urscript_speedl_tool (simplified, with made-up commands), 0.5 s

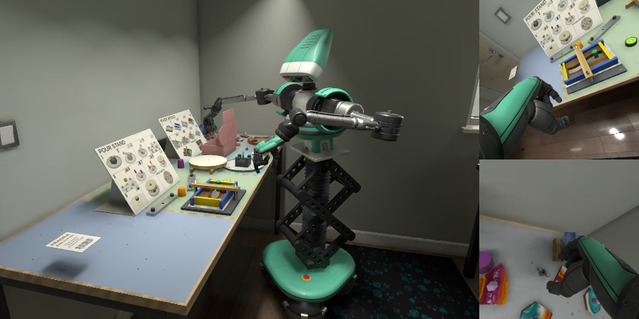R -221 466 2293, 1 100 -1, -68 2 73, 35, tips 15 12 125, 15 81 125, 6 44 74, -10 40 66, -21 39 59. L 90 372 1102, 0 100 2, 100 0 -5, 19, tips 15 -23 124, 15 -71 126, 6 -43 74, -10 -40 66, -21 -39 59. Base. Camera 546, 0 29 96, 100 0 0

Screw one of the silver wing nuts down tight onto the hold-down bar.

right: speedl(in_tool([0.001, 0.000, 0.037, 0.00, 0.00, 0.00]), a=5)
right: rq_move(161)
right: set_thumb([0.000, 0.000, 0.000])
right: set_index([0.000, 0.000, 0.000])
right: set_middle([0.000, 0.000, 0.000])
right: set_ring([0.000, 0.000, 0.000])
right: set_little([0.000, 0.000, 0.000])
left: speedl(in_tool([0.000, 0.000, 0.000, 0.00, 0.00, 0.00]), a=5)
left: rq_move(204)
left: set_thumb([0.000, 0.000, 0.000])
left: set_index([0.000, 0.000, 0.000])
left: set_middle([0.000, 0.000, 0.000])
left: set_ring([0.000, 0.000, 0.000])
left: set_little([0.000, 0.000, 0.000])
set_base([0.000, 0.000, 0.000])
